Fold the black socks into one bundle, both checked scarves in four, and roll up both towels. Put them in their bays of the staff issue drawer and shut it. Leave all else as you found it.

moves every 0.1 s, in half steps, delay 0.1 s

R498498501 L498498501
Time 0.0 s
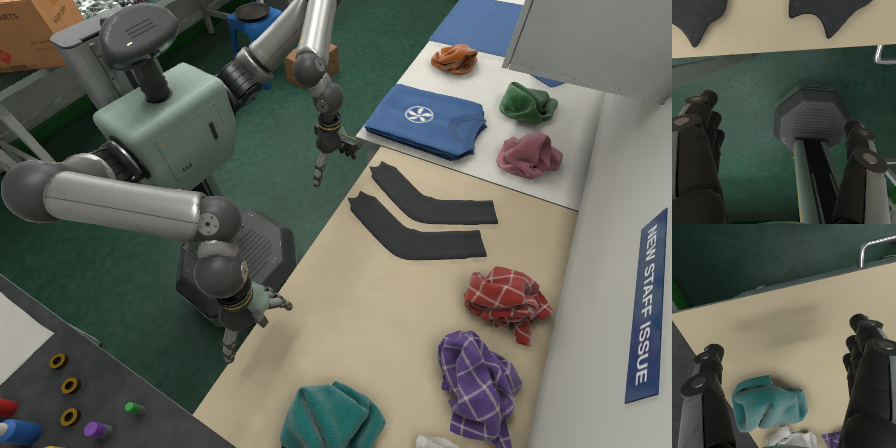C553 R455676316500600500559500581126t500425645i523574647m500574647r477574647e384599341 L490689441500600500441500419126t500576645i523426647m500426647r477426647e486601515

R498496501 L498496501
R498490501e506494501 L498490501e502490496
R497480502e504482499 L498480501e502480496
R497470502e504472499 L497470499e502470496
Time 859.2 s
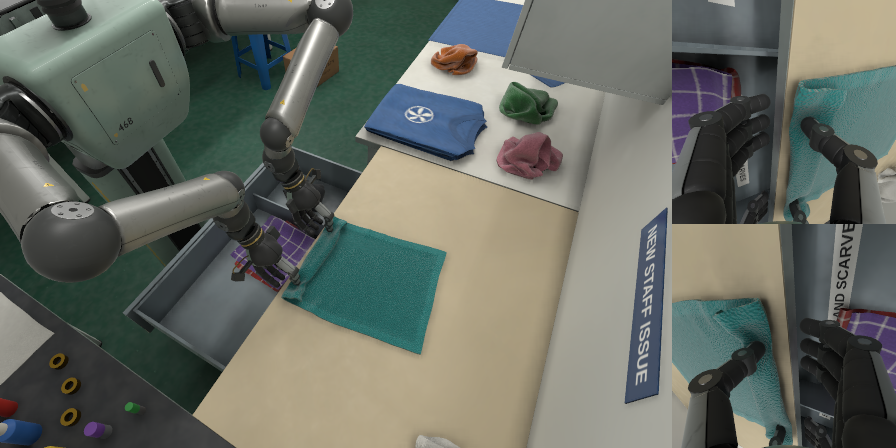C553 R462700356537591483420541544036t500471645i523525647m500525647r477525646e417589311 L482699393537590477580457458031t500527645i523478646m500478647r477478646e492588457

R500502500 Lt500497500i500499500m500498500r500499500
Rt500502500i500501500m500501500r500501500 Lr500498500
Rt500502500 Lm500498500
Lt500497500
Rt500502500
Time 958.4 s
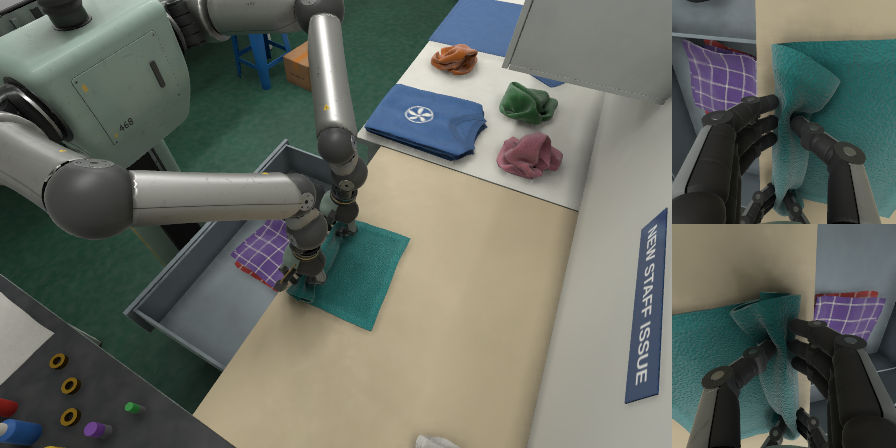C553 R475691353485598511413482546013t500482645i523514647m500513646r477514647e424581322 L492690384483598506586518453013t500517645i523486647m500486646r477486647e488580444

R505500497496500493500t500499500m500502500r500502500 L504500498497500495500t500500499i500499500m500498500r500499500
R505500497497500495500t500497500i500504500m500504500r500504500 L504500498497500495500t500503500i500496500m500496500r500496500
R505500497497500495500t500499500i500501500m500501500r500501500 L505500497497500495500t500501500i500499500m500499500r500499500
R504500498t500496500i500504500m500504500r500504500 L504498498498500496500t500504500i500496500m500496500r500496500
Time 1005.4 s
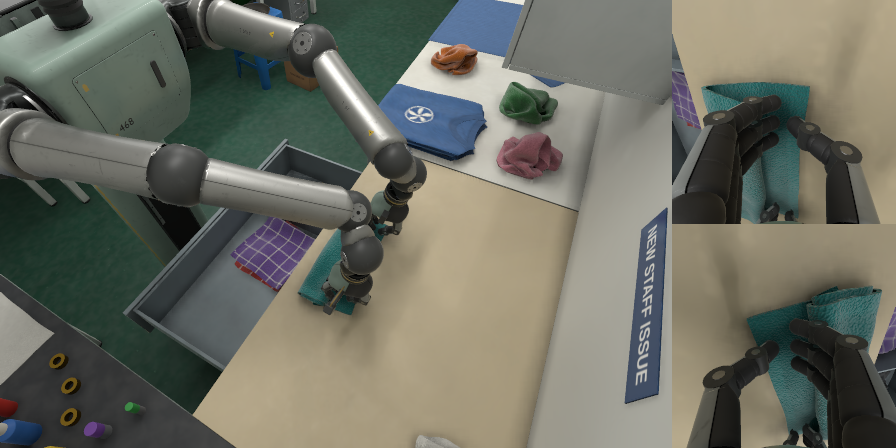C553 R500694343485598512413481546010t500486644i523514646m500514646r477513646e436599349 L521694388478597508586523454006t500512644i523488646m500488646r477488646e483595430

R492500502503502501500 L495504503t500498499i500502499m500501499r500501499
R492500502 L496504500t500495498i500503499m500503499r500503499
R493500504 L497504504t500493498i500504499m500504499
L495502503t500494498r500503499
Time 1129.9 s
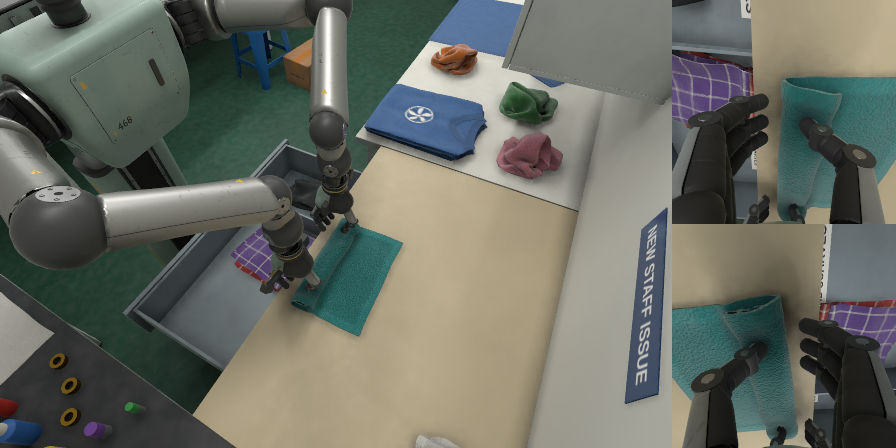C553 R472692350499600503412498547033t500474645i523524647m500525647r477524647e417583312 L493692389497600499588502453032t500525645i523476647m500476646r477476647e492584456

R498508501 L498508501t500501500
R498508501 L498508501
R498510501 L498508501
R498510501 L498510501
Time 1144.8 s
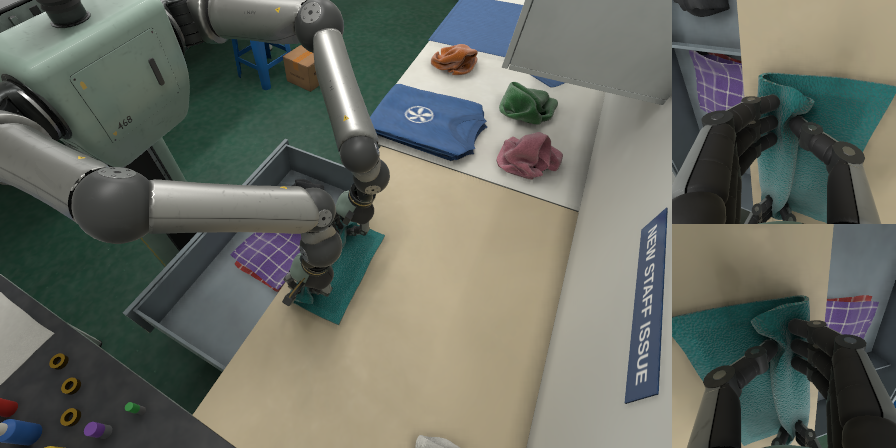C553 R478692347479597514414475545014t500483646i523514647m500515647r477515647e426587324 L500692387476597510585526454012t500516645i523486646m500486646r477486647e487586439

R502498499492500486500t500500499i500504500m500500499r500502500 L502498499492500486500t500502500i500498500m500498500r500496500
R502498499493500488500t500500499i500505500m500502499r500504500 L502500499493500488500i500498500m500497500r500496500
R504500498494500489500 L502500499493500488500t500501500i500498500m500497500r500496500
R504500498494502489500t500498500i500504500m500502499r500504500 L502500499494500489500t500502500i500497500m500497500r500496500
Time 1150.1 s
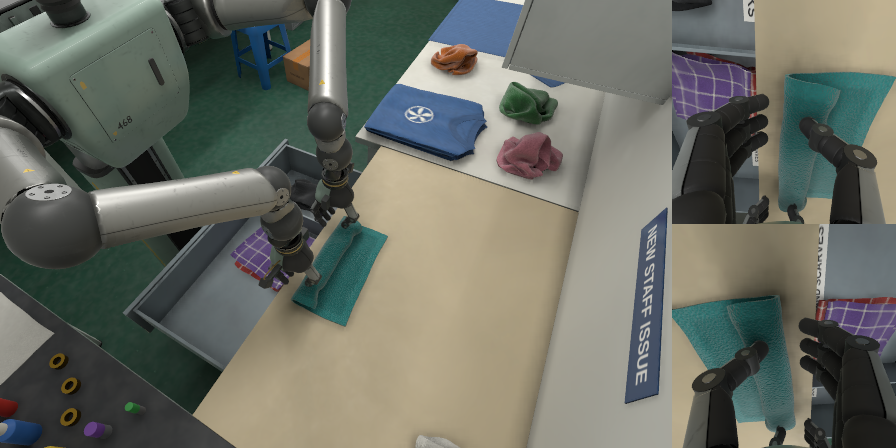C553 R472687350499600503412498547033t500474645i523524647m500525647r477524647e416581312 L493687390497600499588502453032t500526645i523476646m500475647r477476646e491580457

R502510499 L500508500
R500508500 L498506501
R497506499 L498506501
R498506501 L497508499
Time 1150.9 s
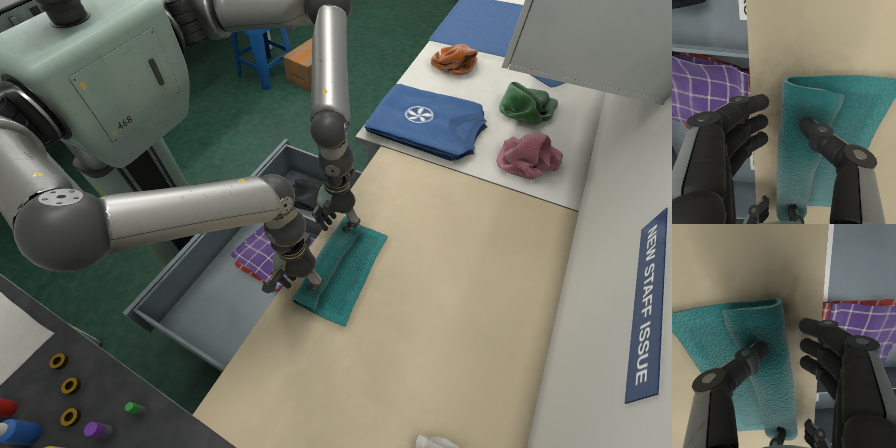C553 R473692350499600503412498547032t500474645i523524647m500525647r477524647e417584312 L494691389497600499588502453032t500525644i523476646m500475647r477476646e492582456

R498506501 L498508501t500501501
R498508501 L498508501
R498508501t500499500 L498508501
R498508501 L500508500
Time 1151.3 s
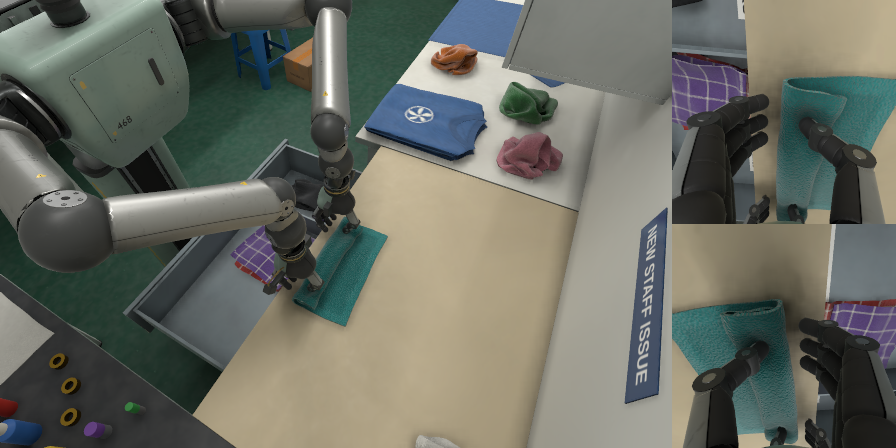C553 R473693350500600503412498547032t500475645i523524647m500525647r477524647e418585312 L494693389497600498588502453032t500525645i523476646m500475647r477476646e492583455

R497510499 L500510500
R497510499 L498512501t500502501
R494508501 L493510504t500503501
R489506506e501498502 L489508506
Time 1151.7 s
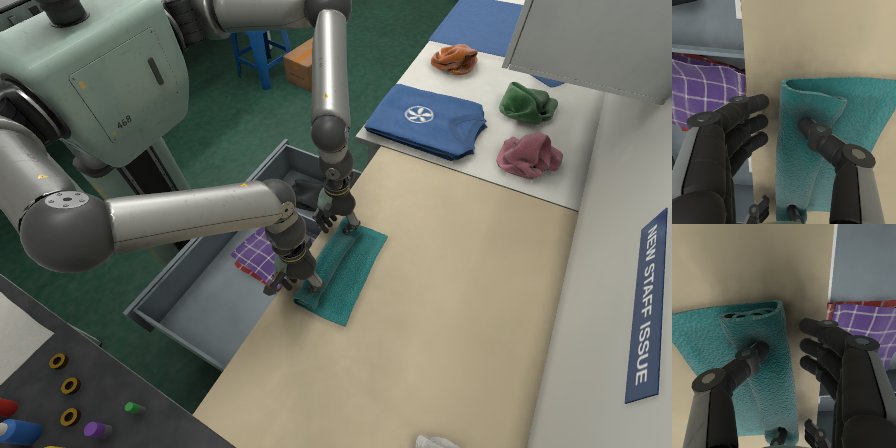C553 R473694350500600503412499547031t500475644i523524647m500525647r477524647e418586313 L494694389498600498588501453031t500524644i523476646m500475647r477476646e492584455

R486506508t500498501 L486508508t500503501
R484506508 L484508508
R481506508 L482508509t500501501
R480506509t500502500 L482508509t500499501
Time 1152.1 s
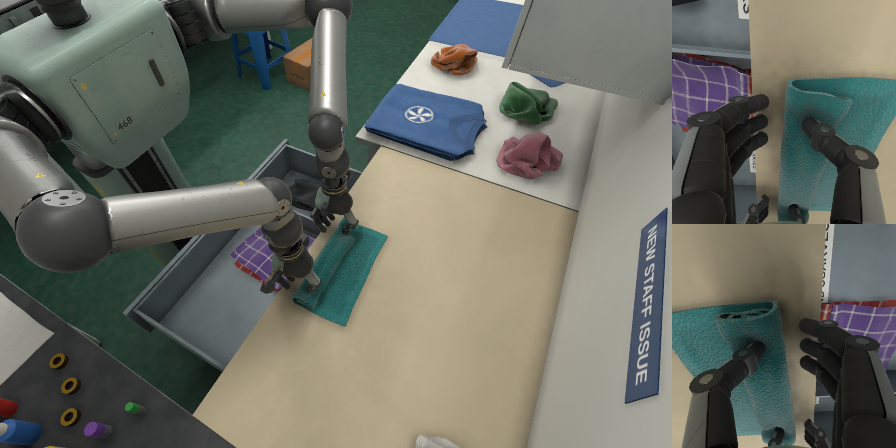C553 R472694351501600503412499547036t500471645i523524647m500525647r477524647e418585312 L493694390499600498588500453036t500529645i523476646m500475647r477476646e492584456

R480506509t500503500 L482508512
R481506508t500504500 L482508512t500495500
R483506507t500505500 L482510512t500493499
R481506508t500506499 L483510511t500492499
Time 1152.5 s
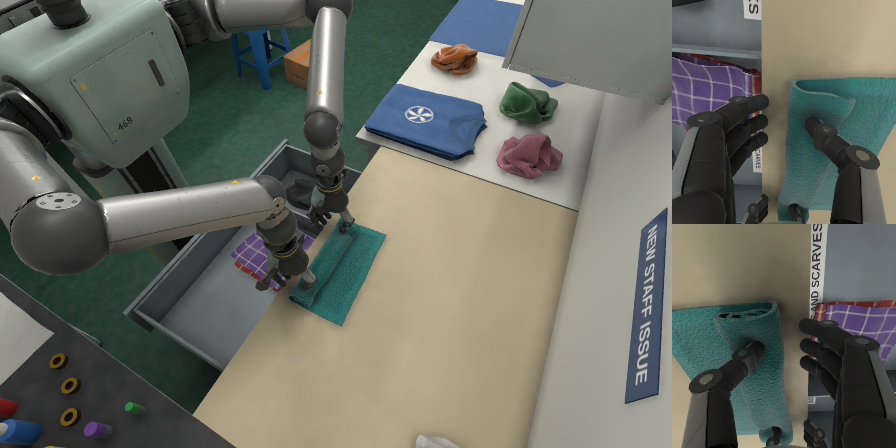C553 R469694352501600503412499547036t500471645i523524647m500525647r477524647e417585311 L490693391499600497588500453039t500532646i523476646m500475647r477476646e492584458

R481506508t500506499 L482508512t500491499
R481506508t500506499 L482508512t500491499
R481506508t500506499 L483508511t500491499
R481506508t500506499 L483508511
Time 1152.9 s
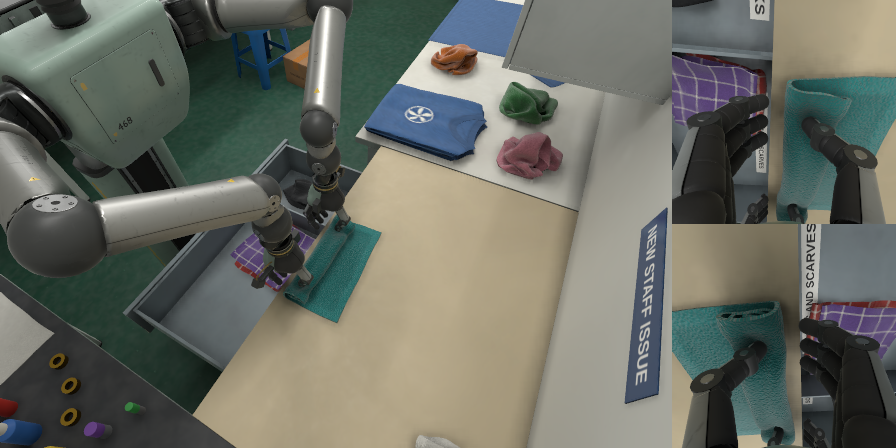C553 R466694354501600503412499547034t500473645i523524647m500525647r477524647e416585311 L488694393499600497588500453035t500528646i523476646m500475647r477476646e492584459

R481506508 L483508511t500493498
R481506508 L483508511e500502496
R481506508 L482508512
R481506508 L483508511
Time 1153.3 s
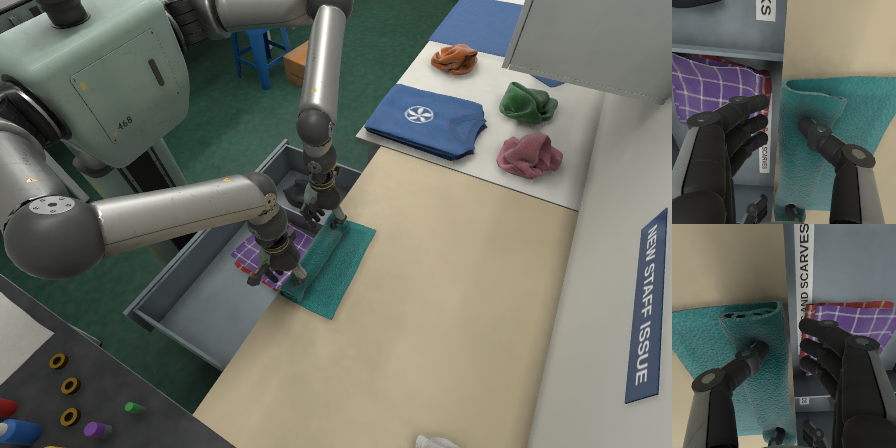C553 R464694355501600503412499547032t500475644i523524647m500525647r477524647e415585310 L485694394498600498588500453030t500524644i523476646m500475647r477476646e492584459

R481504508t500503500 L483508511t500497500
R481504508 L483506511
R483506507 L483506511t500498500
R483506507t500502500 L483506511t500499500
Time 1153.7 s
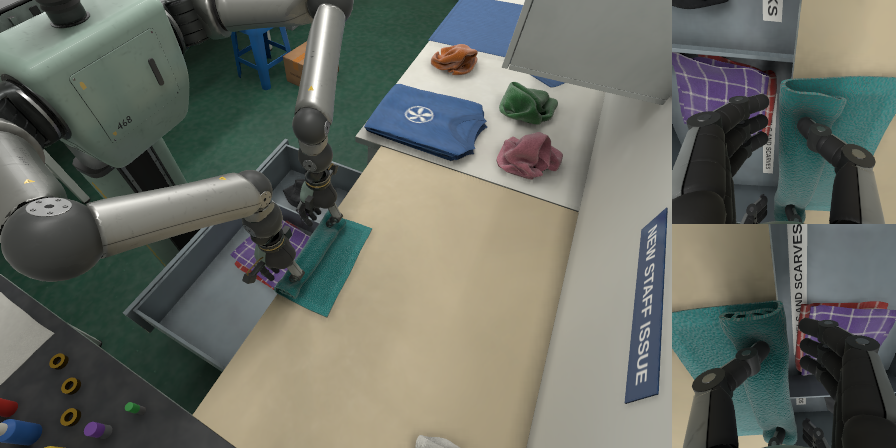C553 R461694357500600503412499547031t500475645i523524647m500525647r477524647e415585309 L483694395498600498588501453030t500523644i523476646m500475647r477476646e493584460

R481504508 L483508511t500499501
R481504508 L484508508t500499501
L488506507t500499501
Rt500502500
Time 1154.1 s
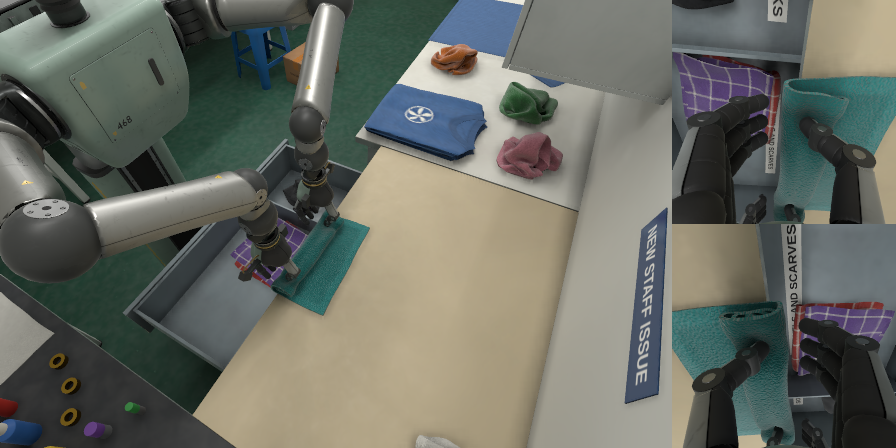C553 R459694358500600503412499547032t500475645i523524647m500525647r477524647e414585309 L481694396498600498588500453033t500526645i523476646m500475647r477476646e493584461

R494506501 L494508506
Rt500501501
R494506501501500502500
R493506504497500495500 L492510506498500496500
R493508504493500488500t500501500 L489512506494500489500t500496499
R493508504492500484500 L489512506492500484500
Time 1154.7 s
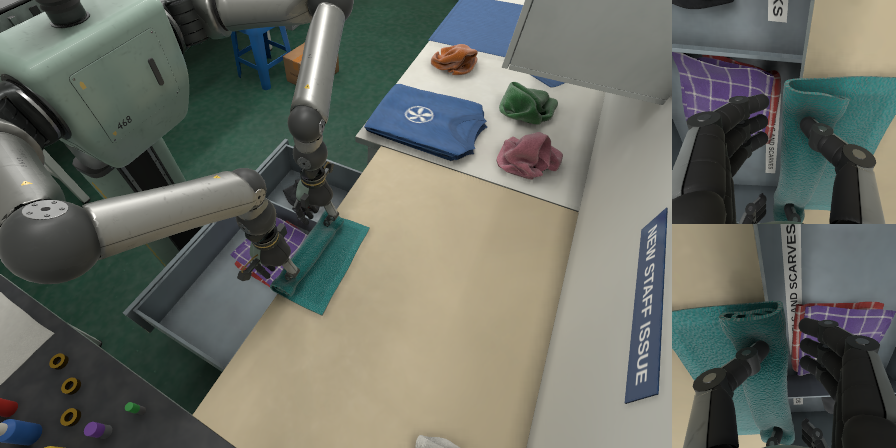C553 R458694358503600502412501547032t500475645i523524647m500525647r477524647e414585308 L481694397500600497588498453033t500526645i523476646m500475647r477476646e493584462

R493510504491500482500 L490514507491500482500t500497499i500499500r500499500
R493510504491500482500t500499500i500501500r500501500 L492512506492500484500
R493508504491500482500t500499500 L491512505493500483500m500499500
R493508504491500482500t500499500m500501500 L491512505493500483500
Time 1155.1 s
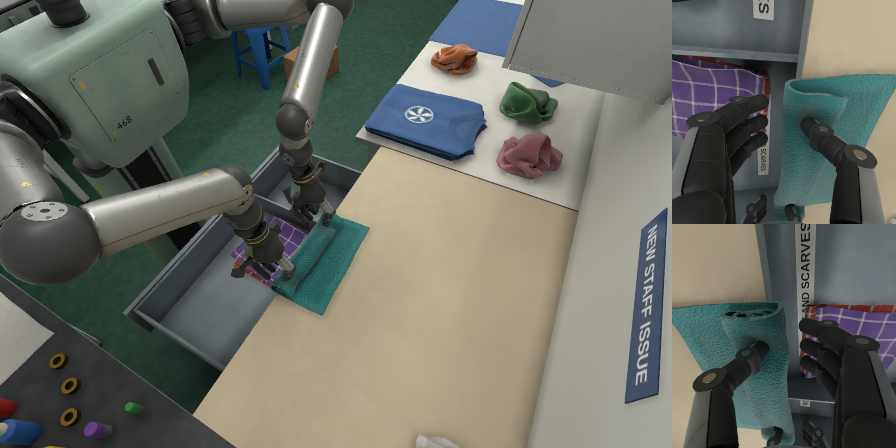C553 R458695358516599495413517547032t500475645i523524647m500525647r477524647e414585308 L480695397514598489587483454034t500527645i523476646m500475647r477475646e493585463

R495510503491500482500 L492512506492500484500t500498499i500499500r500499500
R496508505491500482500t500498500i500501500r500501500 L494512506492500484500m500499500e500508491
R496508505491502482500m500501500 L494512506492500484500
R496510502491502482500t500498500i500501500r500501500 L495512503491500482500
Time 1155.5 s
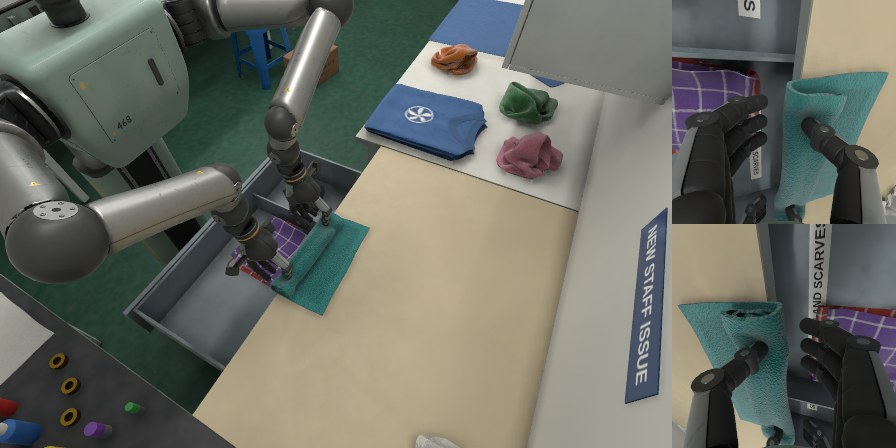C553 R457697359529595487417532545034t500474645i523525647m500525647r477525647e415586310 L479696397527595483584468456036t500528645i523475646m500475647r477475646e493586462

R496510502490500481500t500498500e520512521 L496512502490498481500t500497500
R498510501489500479500 L497512504490498481500
R499508503489500479500t500498501i500501500 L497512504490500481500i500499500r500499500
R499508503489500479500 L499512503491500480500t500498500e498536479
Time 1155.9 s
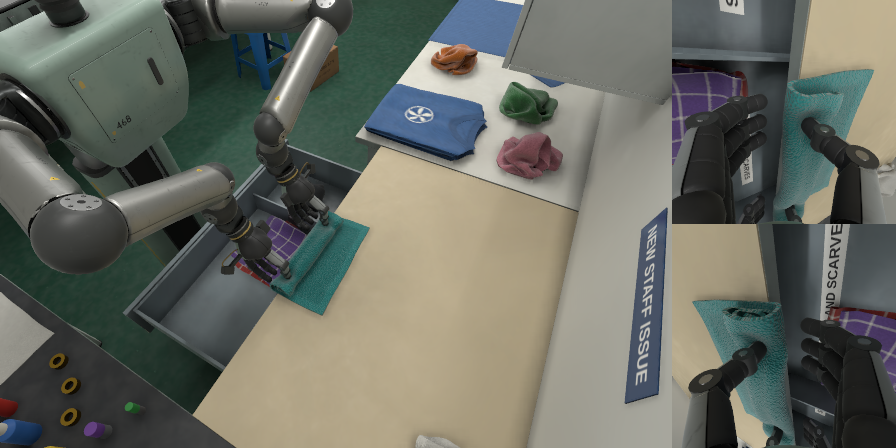C553 R457698359543588480423547543036t500472644i523526647m500526647r477526647e419589314 L479697397541588475578453460036t500528644i523474646m500474647r477474646e493589458

R501510502489500479500i500499500m500499500r500499500 L499512503491498480500t500499500i500500501m500501500r500501500e498554483
R501506502492500484500t500501500 L500510500492500484500t500498500r500501500
R503502501494500489500t500504499i500497499m500497499r500497499 L502506499494500489500t500495499i500502499m500503499r500503499
R503502501495500491500t500502500i500497500m500497500r500498500 L504504498495498491500t500501501i500502500m500502500r500502500
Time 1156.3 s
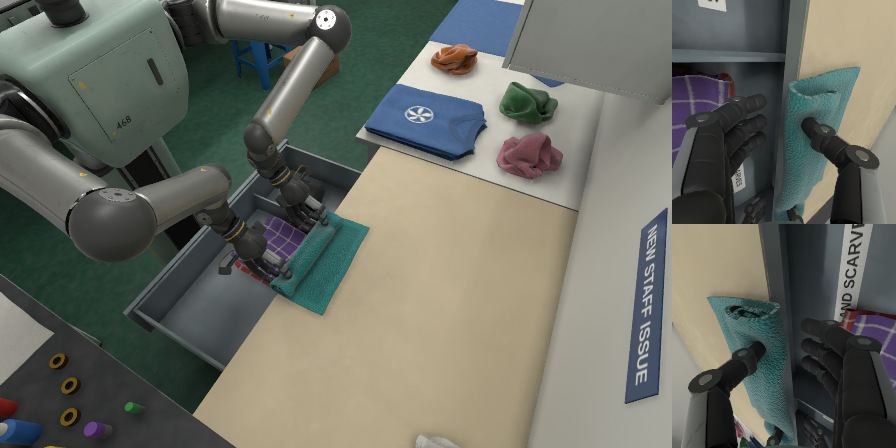C553 R457699358555579473431561539036t500471645i523526647m500525647r477525647e424594321 L479699397553579469570439464035t500528644i523474647m500475647r477474646e492597454

R502502499495502491500t500501500i500499500m500499500r500499500 L504504498496498493500t500499500i500502500r500501500
R502502499495502491500t500507498i500496499m500496499r500496499 L503504501496500493500t500492498i500505499m500504499r500504499
R504502498495500491500t500501501i500498500m500498500r500498500 L504502500495500491500t500499501i500502500m500502500r500501501
R504498498t500503501i500495500m500495500r500496500 Lt500502501i500504500m500504500r500504500
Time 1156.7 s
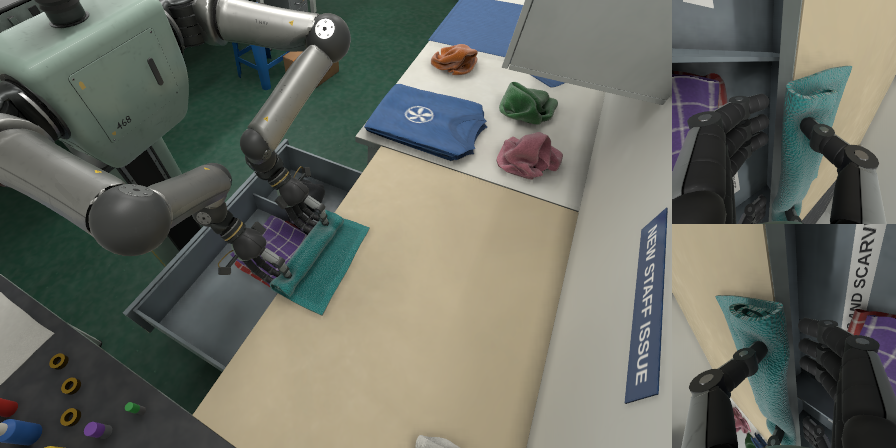C553 R458699358560574470436567537031t500474644i523523646m500523647r477523646e427597325 L480699397558575466567433466031t500526644i523477646m500477646r477476646e491600451

R502496499500500500500t500502501r500497500 L502500499i500504501m500503501r500503501
R504496498t500503501i500496500m500495500r500496500 L502498499502498504500m500504500r500505500
R504496498502500504500t500504500i500495500m500496500r500496500 L504496498i500505500m500505500r500504500
R504494498503500505500i500495500m500495500r500496500 L504494498503500505500i500506500m500505500r500505500
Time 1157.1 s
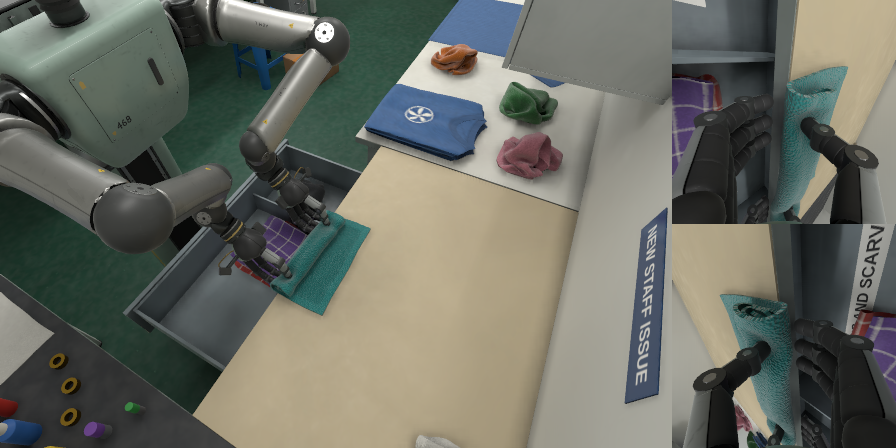C553 R459699358561573470437568536023t500477644i523519646m500518647r477519646e427597326 L481698397559573466565432467029t500527645i523481647m500481647r477480647e491600451

R503494496503500505500t500505500i500495500m500495500r500496500 L502494499505500504500i500506500m500505500r500505500
R503496496503500505500t500504501i500495500m500494500r500496501 L502494499503500505500i500505500m500505500r500505500
R504496498504500507500r500496501 L501496497504500507500t500499500i500501500m500501500r500501500
R502496499t500503499i500498499m500497499r500499500 L501496497503500505500t500491498i500504498m500503499r500503499
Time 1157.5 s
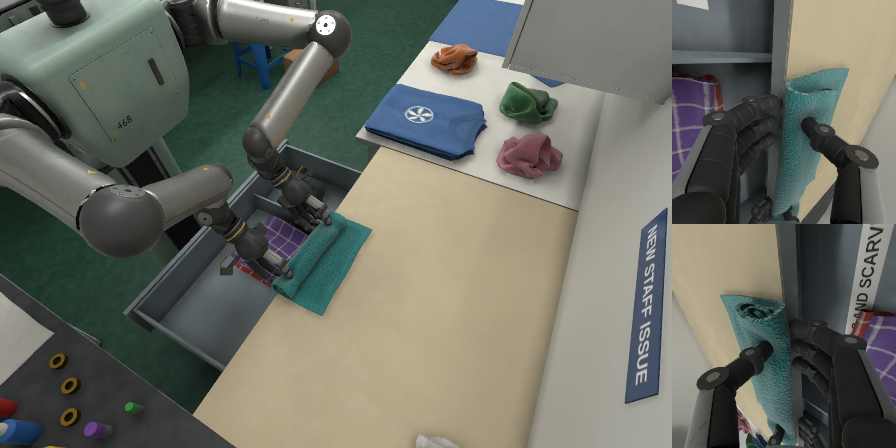C553 R460698357558576471434565538017t500480645i523514647m500515647r477515646e425594322 L482698396557576468568435466023t500528645i523487647m500486647r477486647e492598453

Rt500514495i500493498m500491497r500494498 Lt500498500i500501500m500502500r500502500
Rt500522490i500488495m500487494r500489495 Lt500496500
Rt500524489i500488495m500486494r500488495 Lt500494501
Rt500521490i500491496m500487495r500492496 Lr500501500
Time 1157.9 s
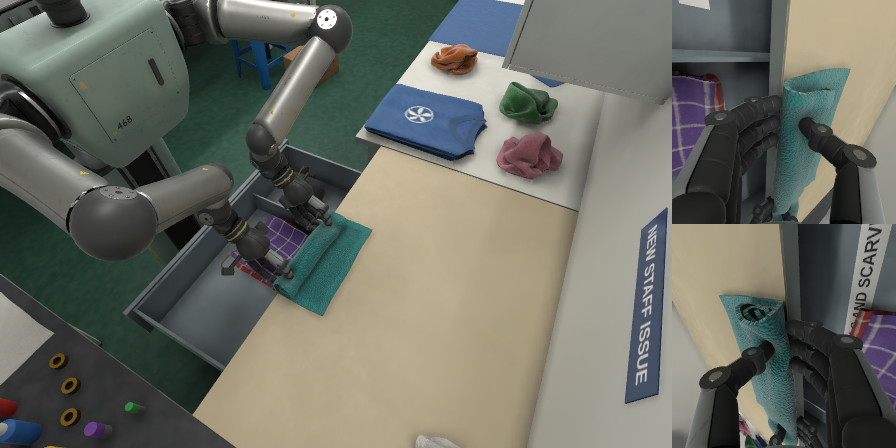C553 R460697357557577472433563538013t500482645i523509646m500513647r477511646e424592320 L482697396555578469569437465019t500525644i523489646m500489646r477488646e492596454

Rt500521490i500491497m500486495r500493497 Lt500495500i500504500m500504500r500505500
Rt500521490 Lt500499499i500505500m500505500
Ri500491496 Lt500500499i500506500m500506500r500505500
Rm500486494r500493497 Li500506500m500506500r500505500
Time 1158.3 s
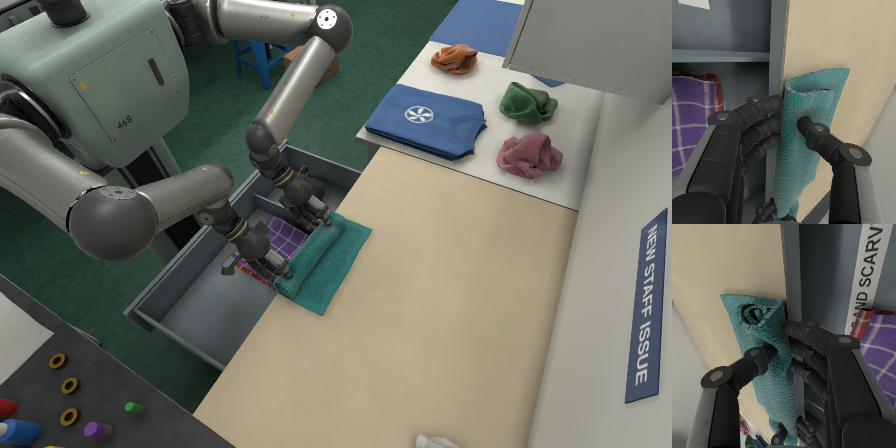C553 R460697357557577472433563538009t500485643i523507645m500512647r477507644e424592320 L482697396555577468569437465016t500523646i523491647m500490647r477491647e492596454

L498500501i500506500m500507500r500505500
Li500506500m500508499r500506500
Lt500497499i500502499m500504498r500502499
Lt500486496i500506497m500508496r500506497
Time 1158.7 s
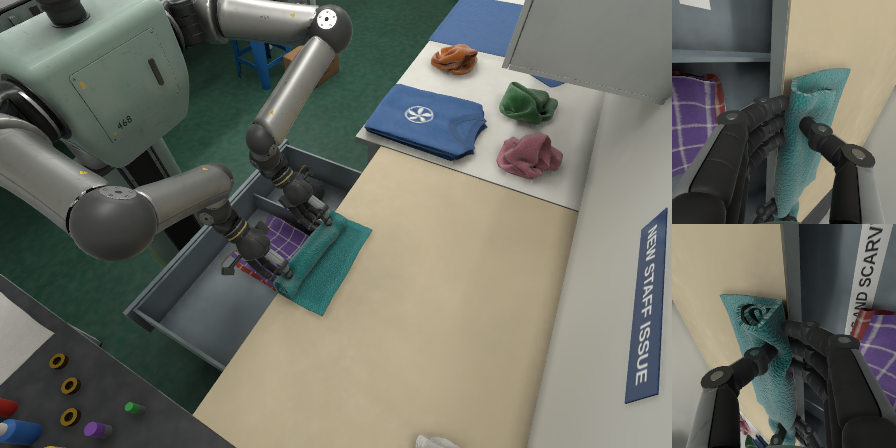C553 R460697357557577472433563538009t500485643i523507645m500512647r477507644e424592320 L482697396555578468569437465014t500526645i523497647m500494648r477495647e492596454

Lt500477491i500510494m500513493r500510494
Lt500473489i500512494m500515493r500512494
hold
hold
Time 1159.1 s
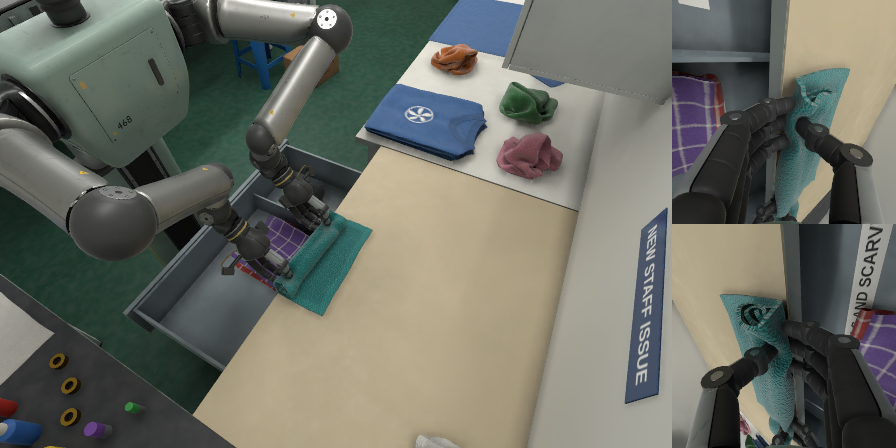C553 R460697357557577472433563538009t500485643i523507645m500512647r477507644e424592320 L482697396555577468569437465007t500520644i523502644m500495648r477500645e492596454

hold
R496494500 L496492502m500516492
R497488499499500498500 L498486501499500498500
R497484499 L500484500
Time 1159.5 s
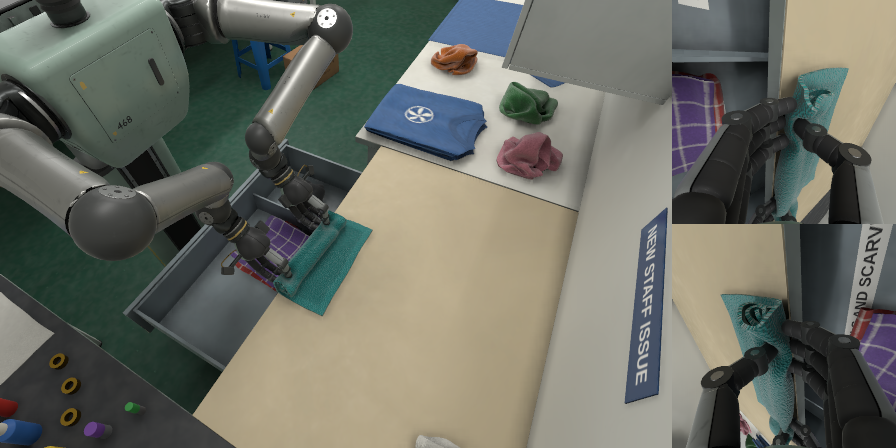C553 R460696357557577472433563538009t500485643i523507645m500512647r477507644e424592320 L482696396555577468569437465005t500518643i523503644m500495648r477500645e492596454

R500484500 L500486500
R501486497502500508500i500491496 L500486500504500507500
R503488496507500517500 L504486498508500516500i500508496
R504486495510500519500t500520490 L505486497510500519500r500509495
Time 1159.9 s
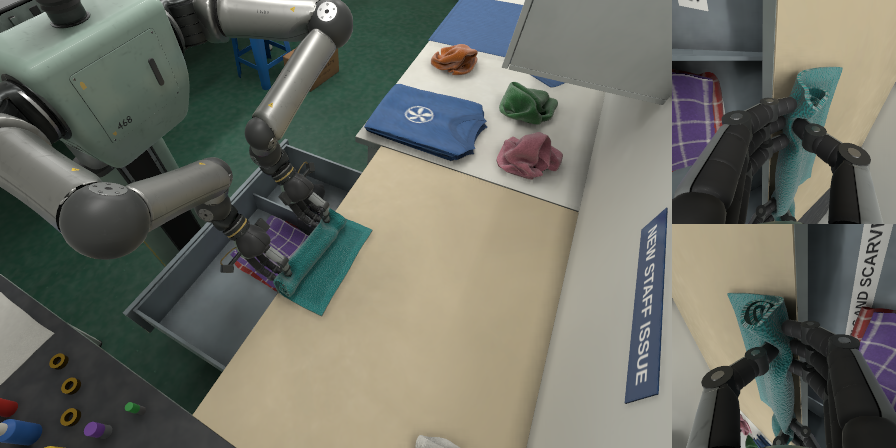C553 R461694357554580473431561539009t500486643i523507645m500512647r477507645e423589319 L483693396553579470571439464005t500517643i523503644m500495648r477500645e492593455

R506486494510500519500e470470466 L505488497511500521500
R503488494510498519500m500485494 L506488494511500521500
R506490494511498521500 L507488496511500521500e501478522
R506492494513500520500 L507490496510500519500e500478516
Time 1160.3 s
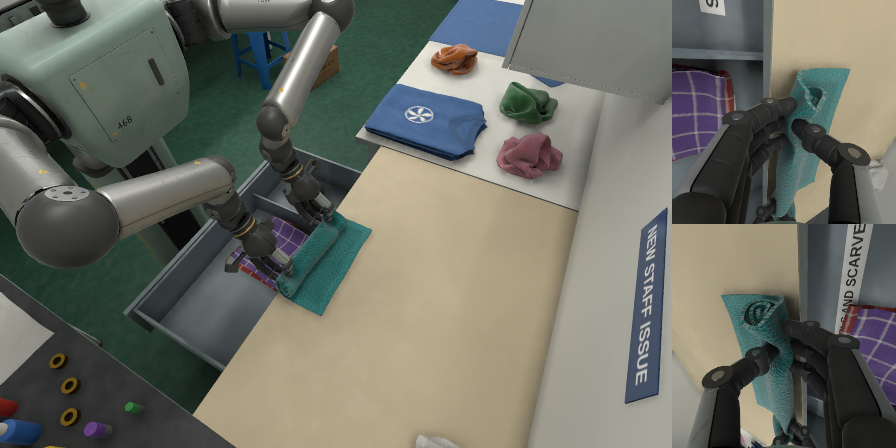C553 R462691356542589480422546543009t500487643i523507645m500513647r477508645e418584313 L484691395539589477579454459005t500517643i523503644m500494648r477500645e493588462

R506492494513500520500 L507490496510500519500
R506490494511500521500 L507490496511500521500
R505492493511500521500 L507492496510500522500
R506494494511500521500 L506494499510500522500
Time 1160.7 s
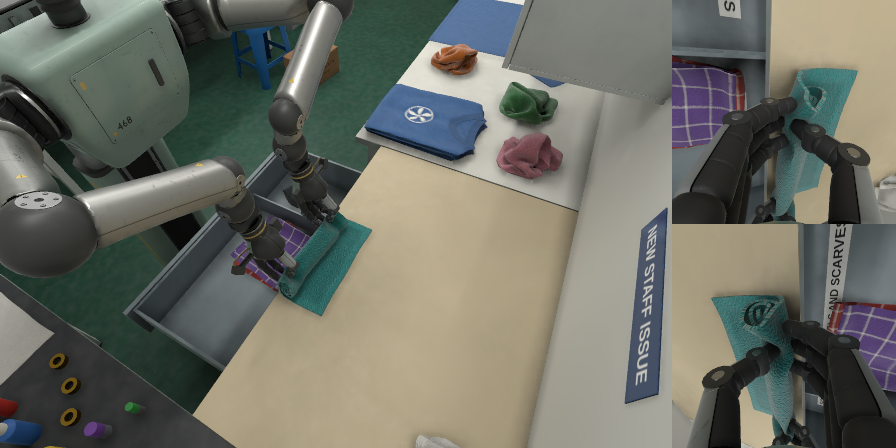C553 R464690355528595488416530546008t500487643i523508645m500513647r477508645e414582309 L485690394526595484584470455005t500516642i523503644m500494648r477500645e493584464

R504494495511498521500 L506492499511500521500
R503494494511498521500 L508494498511500521500
R505494493511500521500 L507494496511500521500
R505496493511500521500 L507494496511500521500
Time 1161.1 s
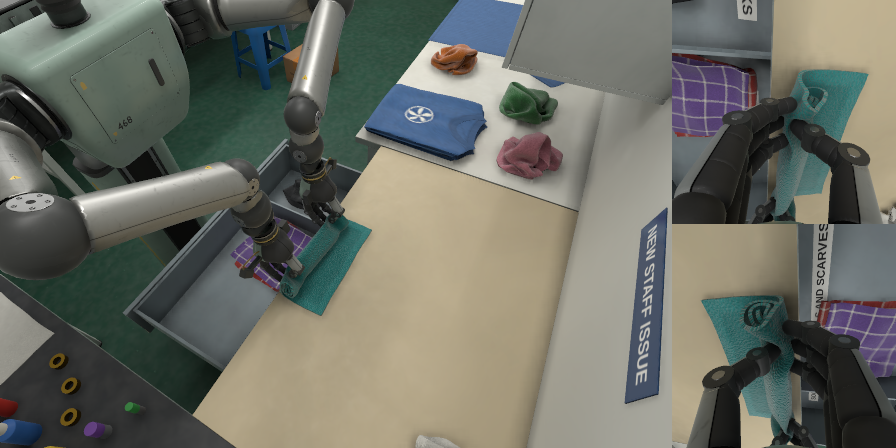C553 R465689355513599497413513547008t500488642i523508646m500513648r477508645e413581308 L487689393510599491588487453004t500516642i523503644m500493649r477500645e493584464

R503498494511500521500 L508496498511500521500t500483493
R504498495511500521500 L506496499511500521500
R504498495511500521500 L506496499511500521500r500510495
R503498494511500521500 L506498499513500520500
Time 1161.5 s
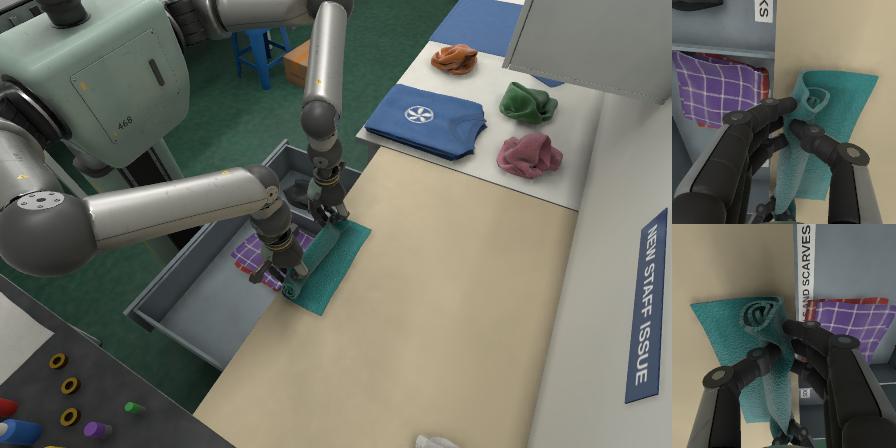C553 R467688354497600505412495547007t500488642i523508646m500514648r477508645e415582310 L488688392495600500588505453004t500515642i523503644m500493649r477500645e493584461

R503498494510500519500t500517492 L506500499512500518500
L504498500507500512500
R499500498500500504500 L501498502m500519491
R496500500r500492496
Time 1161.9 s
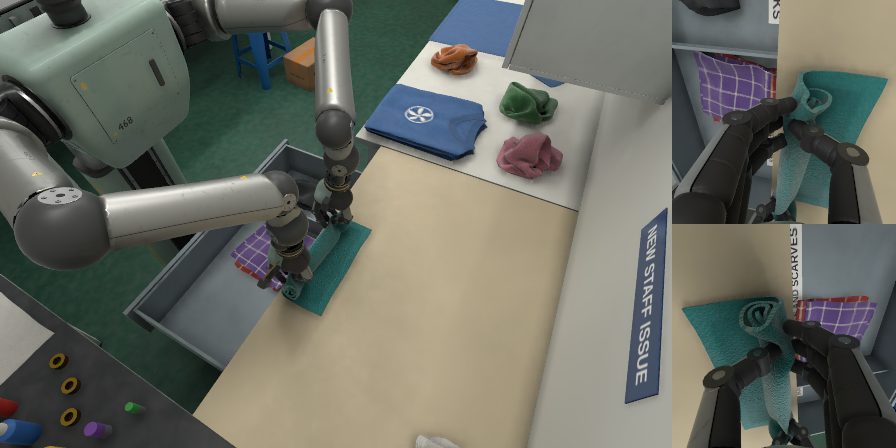C553 R468688353487599511413483546007t500489642i523508646m500514648r477508645e418583313 L489688392483598506586517453004t500514642i523503644m500493649r477500645e492585455

Re506498508
R496500497500500500500
hold
R496500497
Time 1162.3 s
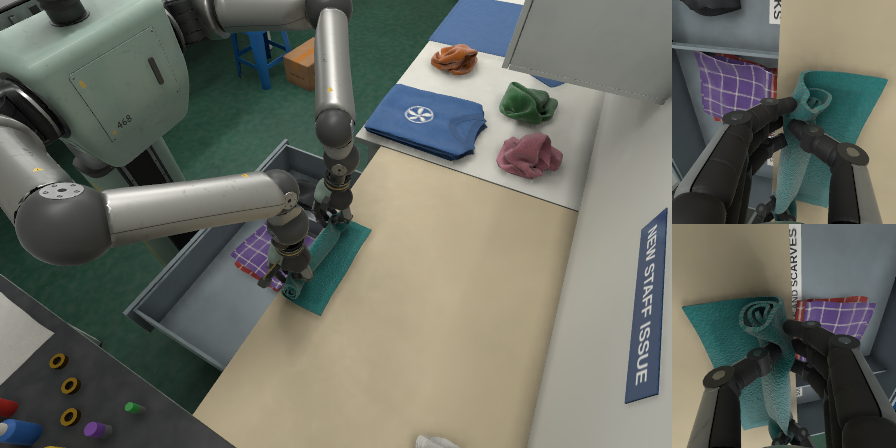C553 R468688353487599511413483546007t500489642i523508646m500514648r477508645e418583313 L489688392483598506586517453004t500514642i523503644m500493649r477500645e492585455

hold
hold
hold
R502500495504500507500 L506500499504500507500
R507502492508500514500 L512500496507500512500
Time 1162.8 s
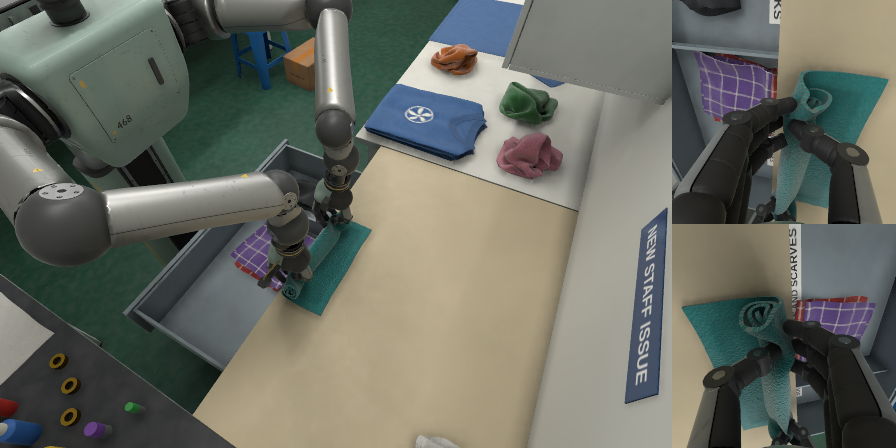C553 R468688353486598511413483546007t500489642i523508646m500514648r477508645e418583313 L489688392483598506586518453004t500514642i523503644m500493649r477500645e492585455

R510504490508500519500 L513502495510500515500e487504450
R510502490508500519500 L513502495511500517500t500484493e486500444
R509500491508500516500 L514500497508500516500e480504441
R508498494508500514500 L513500495508500514500t500484493e481506442
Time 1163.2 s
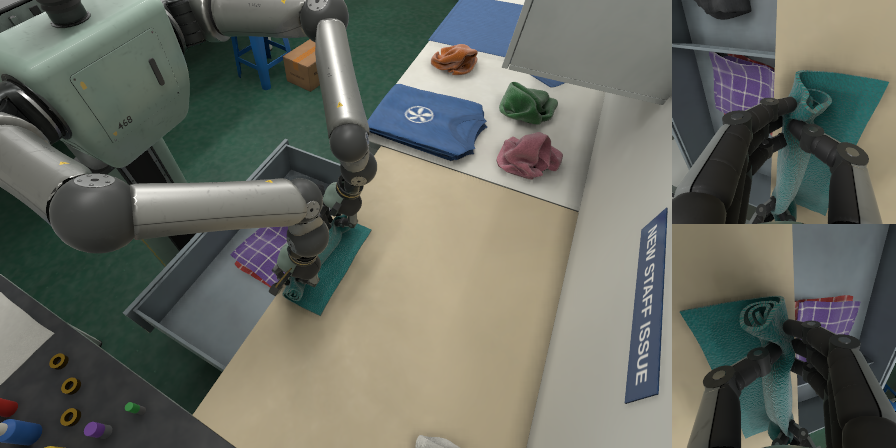C553 R471688352474595517416469544007t500489642i523508646m500514648r477508645e423585319 L492688390471595513583531454004t500514642i523503644m500492649r477500646e490585446

R508502494506500511500 L512500496506498511500
R510500493504500507500i500489495 L512500496
R507502492 L510502497504500503500
R506502494499500503500 L510502497
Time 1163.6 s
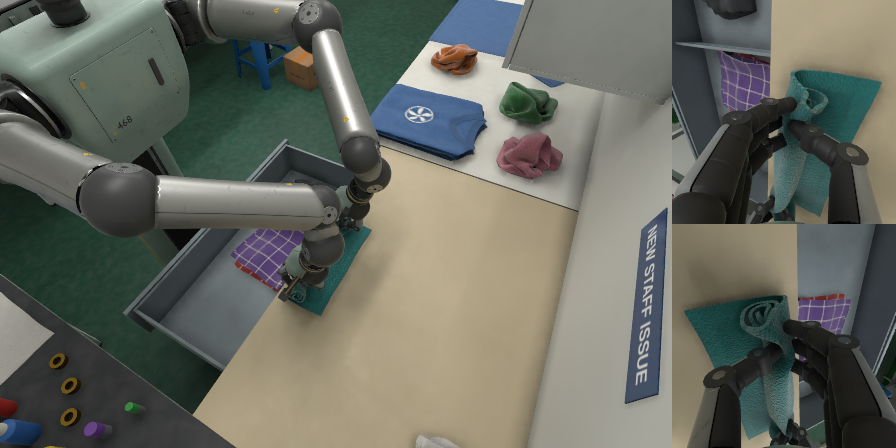C553 R473688351468592521418461542007t500489642i523508646m500514648r477508645e428587327 L495688389465592516581538455004t500514642i523503644m500492649r477500646e487586438

R505504493500500504500 L510504497501500502500
R506504494 L511504499501500502500
R508504494 L509504500
R505504493499500498500 L508504498499500498500
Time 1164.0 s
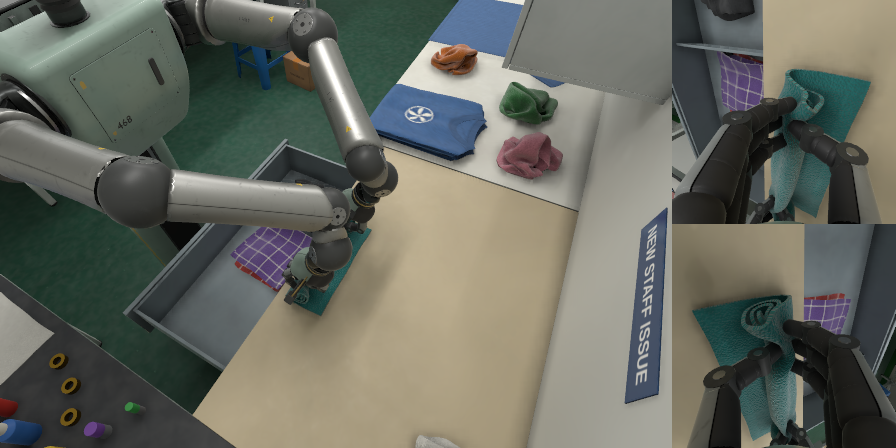C553 R476689350466591522419460542007t500489642i523508646m500514648r477508645e430589332 L497689388463592517580540455004t500514642i523503644m500492649r477500646e484588432

R504504495498500496500 L509504500498500496500
R504506495 L509504500500500496500
R504506495496500497500 L509506500500498496500
R503506494 L508506498
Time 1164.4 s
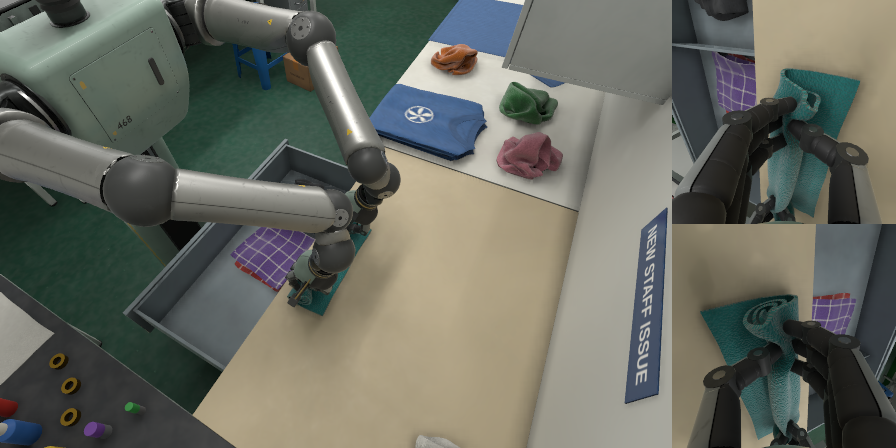C553 R478690349467592521418461542007t500489642i523508646m500514648r477508645e431590333 L499690387465592516581538455004t500514642i523503644m500492649r477500646e484589431

R502504495 L504504500499500498500
R498502496499500498500
hold
hold
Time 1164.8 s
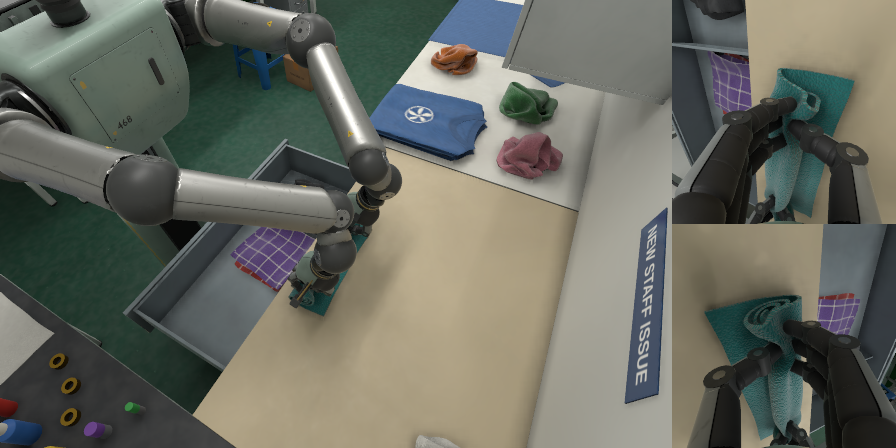C553 R479691348469593520417463542007t500489642i523508646m500514648r477508645e431591334 L500691386466593516581538455004t500514642i523503644m500492649r477499646e483589430

R498500496 L503500501499500498500
R502500495496500497500t500512496i500493497m500488495r500495498 L509502500498500496500t500488496i500503498m500514493r500505497
R502500495494500492500t500502500i500501499m500495497r500502500 L509502500498498492500t500495501i500492501m500503496r500496500
R502500495493502488500t500495503i500506501m500501499r500506502 L505502502496498488500t500499503i500486502m500497497r500489501
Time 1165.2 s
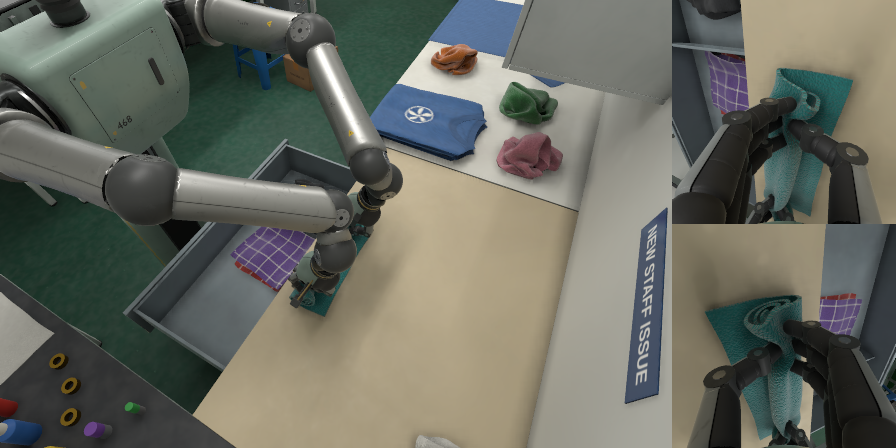C553 R479691348470593519417464543008t500489642i523509646m500514648r477508645e431590334 L501691386467593515582536455004t500514642i523502645m500492649r477498646e483589430

R502500495493502488500t500494502i500507500m500502498r500508501 L503500501493500488500t500502503i500484502m500495497r500488501
R500500496494500489500t500495502m500500499r500506501 L503500501493500488500t500501502i500488501m500498497r500491500
R501500497495500491500t500495501i500505500m500501499r500506500 L503500501494500489500t500504502i500488501m500497498r500491500
R504500498495500491500t500495501i500504500r500505500 L502500499494500489500i500494500m500499498
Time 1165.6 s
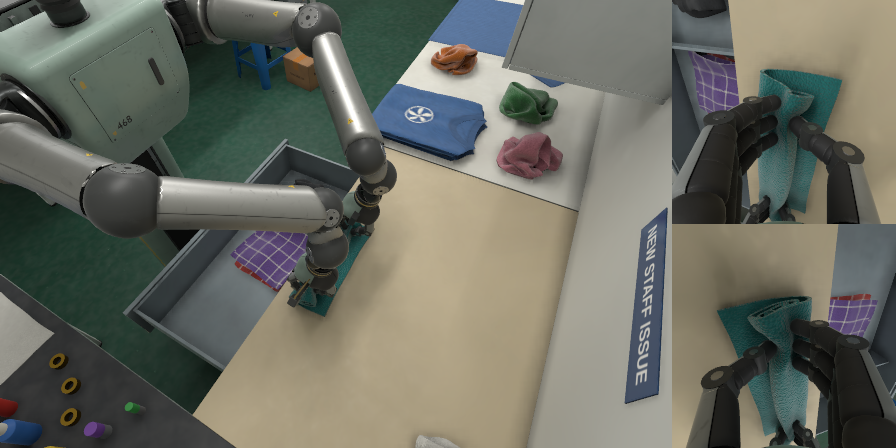C553 R480691347478596515415473545016t500483645i523516646m500517647r477516647e428588327 L503691386475596511585527454012t500515645i523487646m500485647r477487647e486587436

R504498498495500491500i500504500m500502499r500505500 L502500499495500491500t500505501i500497500m500497499r500494500
R502498499496500493500t500498500i500504501m500502500r500504501 L504498498495500491500t500503500i500501500
R504498498496500493500t500500499i500501501 L503498496495500491500t500502499i500501500m500497500r500496500
R503498496496500493500t500500499m500502500r500502500 L504498498495500491500t500501499i500499500r500497500
